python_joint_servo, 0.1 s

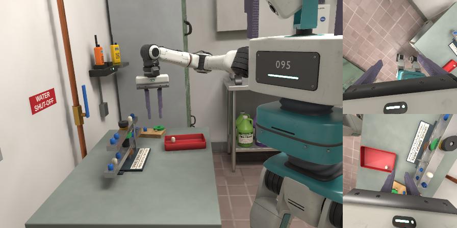R joints 119 101 -105 113 91 -104 128, 308 -501 139, 1 0 -100, 91 -41 0, 34. L joints 155 31 -119 79 141 -111 60, 381 206 455, 0 -1 -100, 29 -96 0, 128. Torso joints 362. Base. Camera 787 524 459, -46 -85 -27, -87 49 -6
right.servo_j([2.079, 1.755, -1.837, 1.976, 1.582, -1.815, 2.233])
right.gripper.move(0.034)
left.servo_j([2.713, 0.542, -2.071, 1.380, 2.464, -1.933, 1.053])
left.gripper.move(0.128)
torso.move(0.362)
base.move(0.000, 0.000, 0.000)

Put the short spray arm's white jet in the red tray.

right.servo_j([2.066, 1.596, -1.812, 1.795, 1.613, -1.821, 2.186])
